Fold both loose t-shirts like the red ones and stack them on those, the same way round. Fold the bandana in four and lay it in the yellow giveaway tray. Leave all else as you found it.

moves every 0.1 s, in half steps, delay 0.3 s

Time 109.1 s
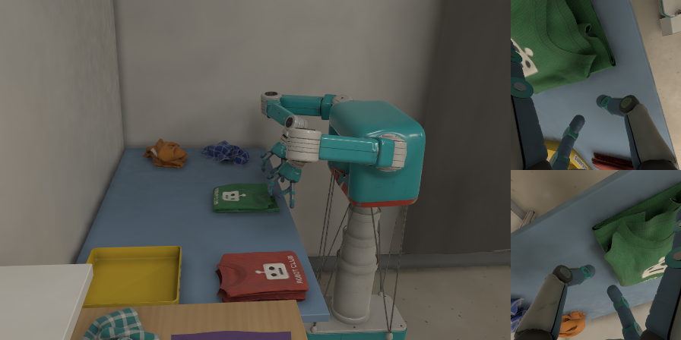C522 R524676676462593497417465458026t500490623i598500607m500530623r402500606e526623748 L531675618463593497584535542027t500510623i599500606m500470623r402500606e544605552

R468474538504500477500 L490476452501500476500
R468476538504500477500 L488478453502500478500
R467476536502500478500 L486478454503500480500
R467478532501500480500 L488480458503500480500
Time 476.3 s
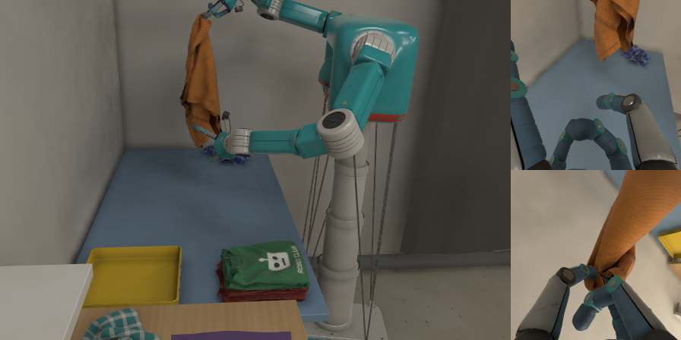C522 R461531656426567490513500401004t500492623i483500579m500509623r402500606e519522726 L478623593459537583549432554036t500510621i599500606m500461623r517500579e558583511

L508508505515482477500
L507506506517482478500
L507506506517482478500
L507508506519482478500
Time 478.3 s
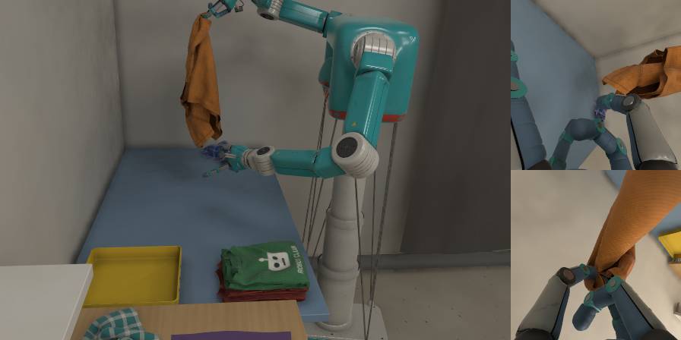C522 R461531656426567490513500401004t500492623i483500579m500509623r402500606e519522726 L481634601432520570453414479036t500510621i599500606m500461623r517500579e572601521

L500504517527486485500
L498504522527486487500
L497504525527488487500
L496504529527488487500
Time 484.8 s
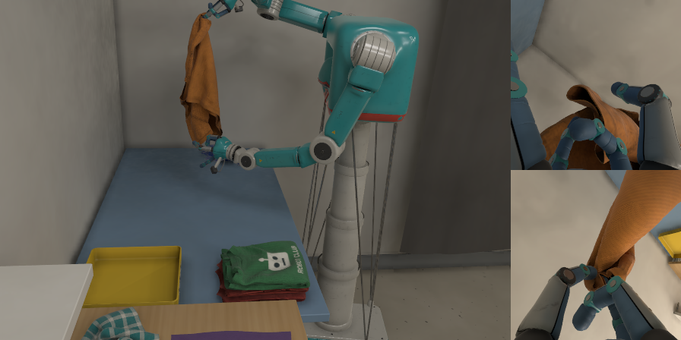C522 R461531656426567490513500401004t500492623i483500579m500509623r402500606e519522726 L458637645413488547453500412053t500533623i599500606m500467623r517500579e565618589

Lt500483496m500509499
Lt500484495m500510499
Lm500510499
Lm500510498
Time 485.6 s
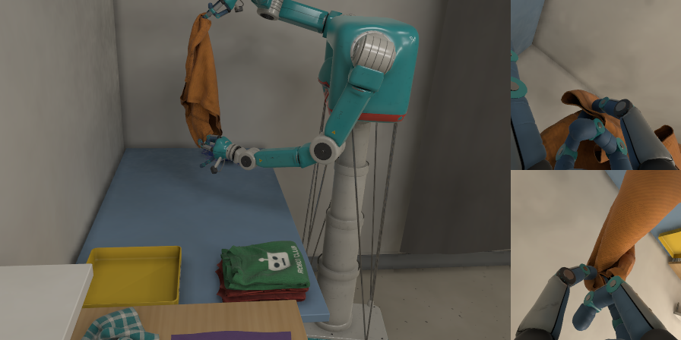C522 R461531656426567490513500401004t500492623i483500579m500509623r402500606e519522726 L458637645413488547453500412001t500503621i599500606m500489623r517500579e565618589

Lm500509496
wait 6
R504498505 L504494488496500500500
R505500509497498499500 L505490479489500500500
R507502512495498498500 L506490472486500501500
R506504515495498498500 L507488469482500503500
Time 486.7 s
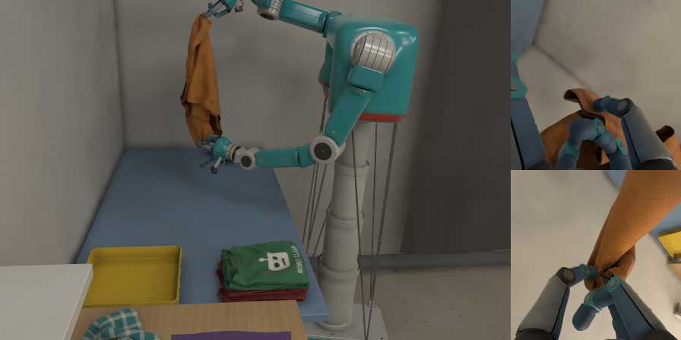C522 R461531656426567490513500401004t500492623i483500579m500509623r402500606e519522726 L458637645413488547453500412000t500504621i599500606m500491623r517500579e566619588

R507504517496498500500 L508484467481500501500
R508504516495498498500 L508482465479500502500
R509504518495498498500 L509482462477500502500
R509504518495496498500 L509480458477502502500
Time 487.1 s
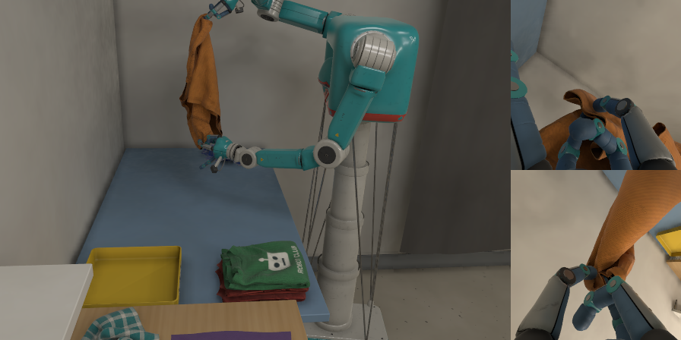C522 R462532659427567487514496401004t500492623i483500579m500509623r402500606e519524730 L459635638413493548453489412000t500504621i599500606m500491623r517500579e569621580

R508506521495496498500 L509476458475502501500
R508506521495496498500 L510474455473502502500
R510508520495498498500 L512474454471502503500
R512510521492498497500 L512472454471504503500
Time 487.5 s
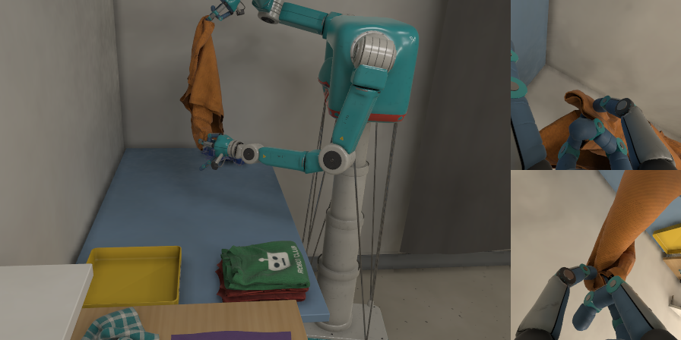C522 R464533662429568483516493402004t500492623i483500579m500509623r402500606e520526734 L460632631413499549453476415000t500504621i599500606m500491623r517500579e571621572

R511510522492498497500 L514468454469504503500e493482428
R509510524495496498500 L513466452469504503500
R511510524495496498500 L515464451467506504500
R513510523492498497500 L517460450467508504500
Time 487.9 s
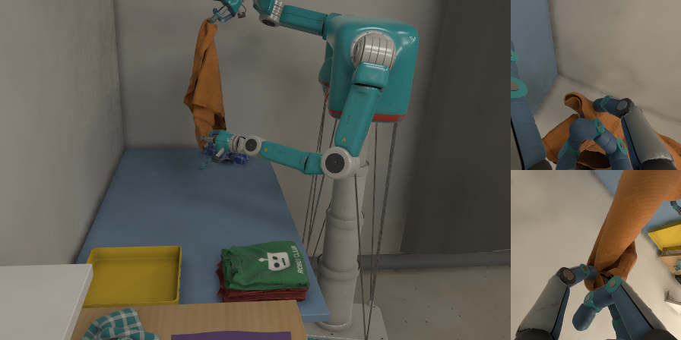C522 R466536667431569478518487403003t500492623i483500579m500509623r402500606e522530742 L463626620414510550452455425000t500504621i599500606m500491623r517500579e570618553

R513514523492498497500 L519456450467508504500
R512514525495496498500 L522452451467508504500
R513512527495496498500 L526448451465510505500
R514514525495498498500 L526446451465510505500
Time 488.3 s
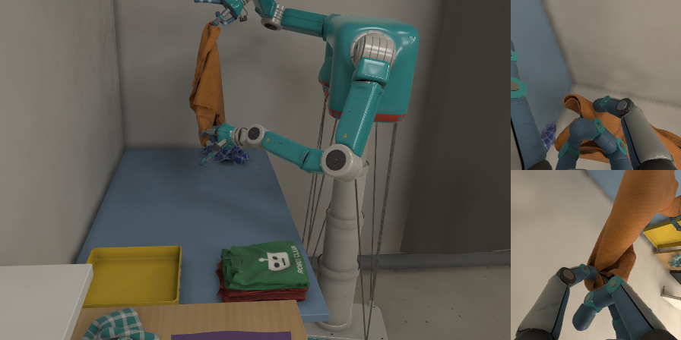C522 R467539671432569473520482404003t500493622i483500579m500510623r402500606e524533747 L466620611415518550450439438000t500504621i599500606m500491623r517500579e567612539

R515516522494498496500 L527446453465510505500e487420428
R514514520492496497500 L528442455466512507500
R516514519493496498500 L529442459466512507500
R516516519495498498500 L528440461465512505500
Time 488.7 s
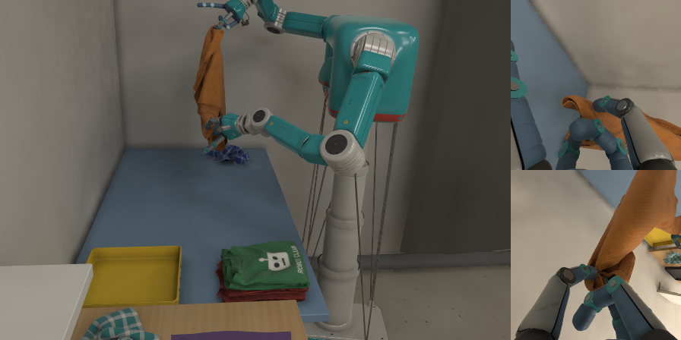C522 R470543677434569469522478405003t500493622i483500579m500510623r402500606e527538754 L471610601418529549449424460000t500504621i599500606m500491623r517500579e563597520

R517516517494498496500 L527442466467514504500
R517514517494498496500 L525444471469514503500
R517514515495496498500 L525444475469514503500
R517516515493496498500 L524444478469514503500
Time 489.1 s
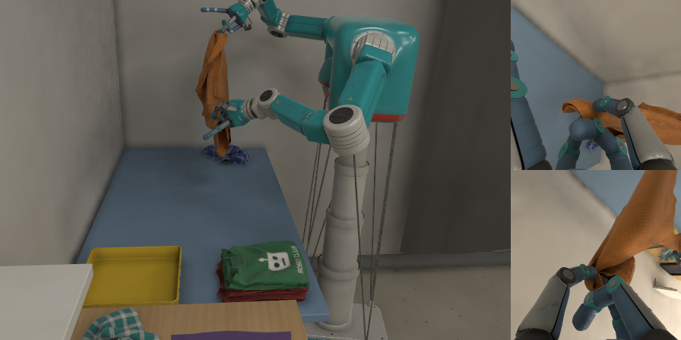C522 R473547681437569464523472407003t500493622i483500579m500510623r402500606e532543761 L478596591421539548450414489000t500504621i599500606m500491623r517500579e560570504

R518516514493498498500 L522444479469514503500
R518514512495498498500 L522444481472514505500
R517514511495496498500 L524446484474516504500
R517512511495496498500 L523448487475514503500
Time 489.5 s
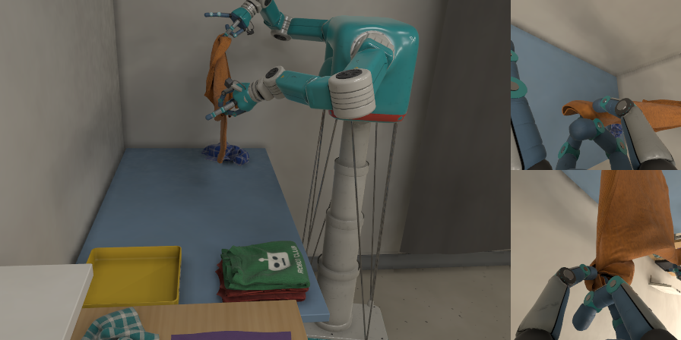C522 R476550684439568459525468409003t500493622i483500579m500510623r402500606e535546765 L483587586424547546453413511000t500504621i599500606m500491623r517500579e560553500

R515512511495498498500 L521450488475514503500e523450499
R514512509495498498500 L519452488477514502500e525480497
R516512507495498498500 L518456491479512502500e516496498
R516510507495498498500 L518458491479512502500e513494499
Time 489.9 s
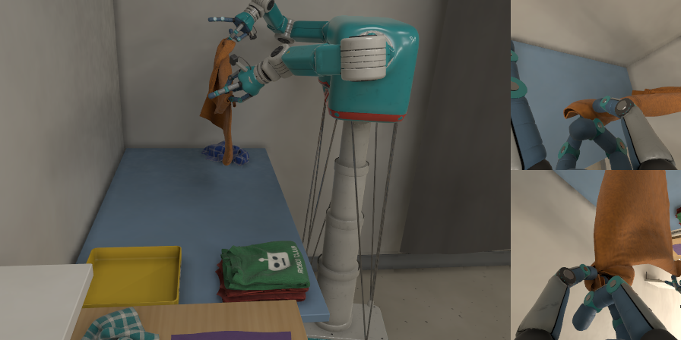C522 R480554687441567455526463411003t500493622i483500579m500510623r402500606e541550770 L488575582428555543458417536000t500504621i599500606m500491623r517500579e565532499

R514510508 L517460493481512501500e513486499
R511508506497498499500 L516464496484510502500e513474501
R510508505497498499500 L514468497486508501500e510470505
R510506503497498499500 L512470498487508501500
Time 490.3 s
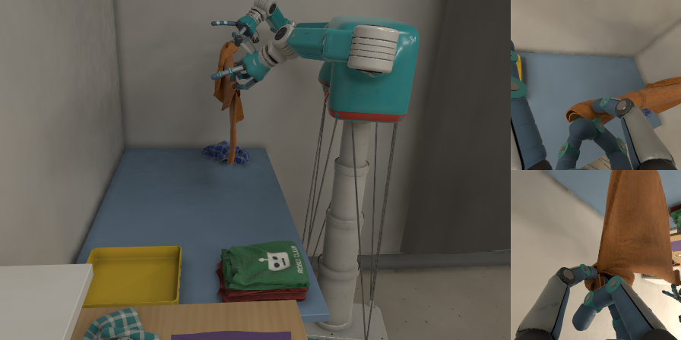C522 R483557688443566452527460413004t500493622i483500579m500510623r402500606e543552772 L491567580431560540463423551000t500504621i599500606m500491623r517500579e568531498

R508502503497500499500 L506482498
L502492499498502501500
hold
hold
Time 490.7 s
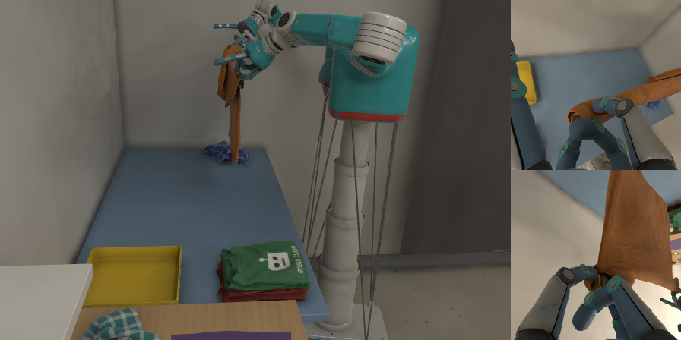C522 R485560689444566449528457414004t500493622i483500579m500510623r402500606e546554774 L494560579433564538468429563000t500504621i599500606m500491623r517500579e570525499

hold
hold
hold
hold
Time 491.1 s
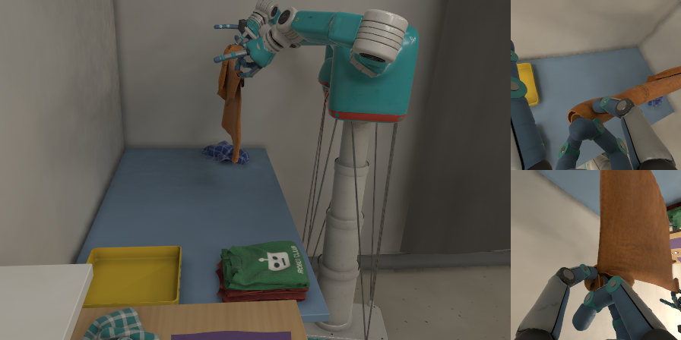C522 R485559689444566449527457414004t500493622i483500579m500510623r402500606e546554774 L494560579433564538468429563000t500504621i599500606m500491623r517500579e570525499

hold
hold
hold
hold
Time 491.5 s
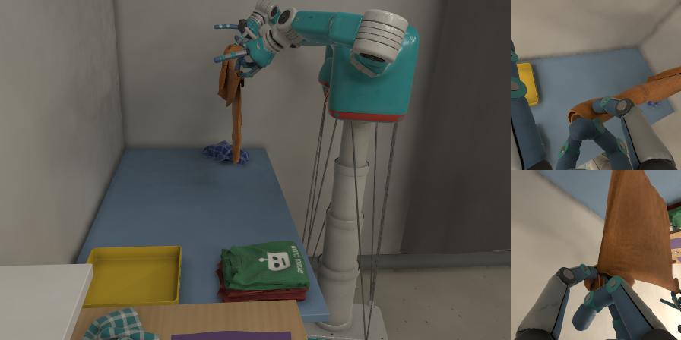C522 R485559689444566449527457414004t500493622i483500579m500510623r402500606e546554774 L494560579433564538468429563000t500504621i599500606m500491623r517500579e570525499

hold
hold
hold
hold
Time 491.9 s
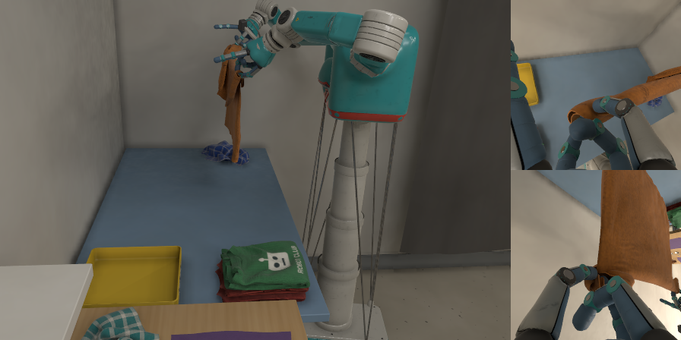C522 R485559689444566449527457414004t500493622i483500579m500510623r402500606e546554774 L494560579433564538468429563000t500504621i599500606m500491623r517500579e570525499

hold
hold
hold
hold
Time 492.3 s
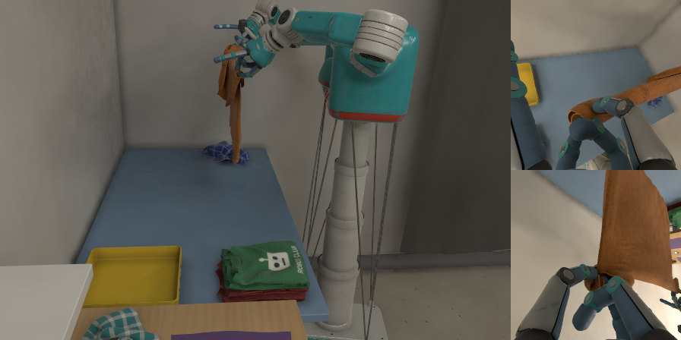C522 R485559689444566449527457414004t500493622i483500579m500510623r402500606e546554774 L494560579433564538468429563000t500504621i599500606m500491623r517500579e570525499

hold
hold
hold
hold
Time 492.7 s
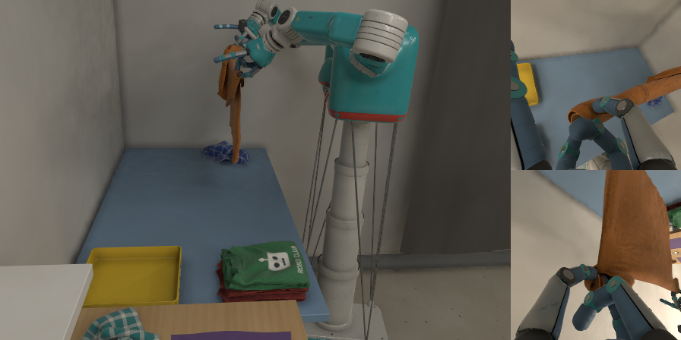C522 R485559689444566449527457414004t500493622i483500579m500510623r402500606e546554774 L494560579433564538468429563000t500504621i599500606m500491623r517500579e570525499

hold
L502496499
hold
hold
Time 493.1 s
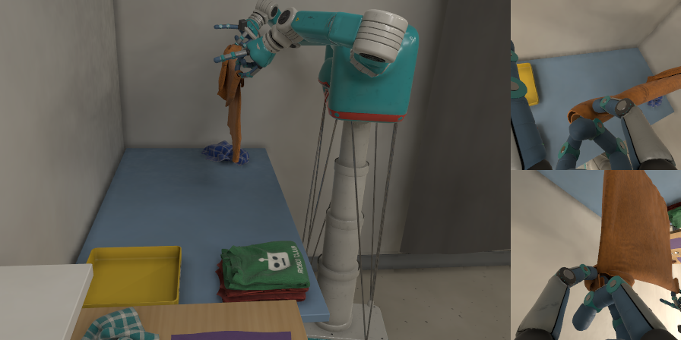C522 R485559689444566449527457414004t500493622i483500579m500510623r402500606e546554774 L494560579433564538468429563000t500504621i599500606m500491623r517500579e570525499

R502496499e497502499 Le501506502
Re495508498 L502496499
Re496506500 Le503510501
Re497506499 Le501510502
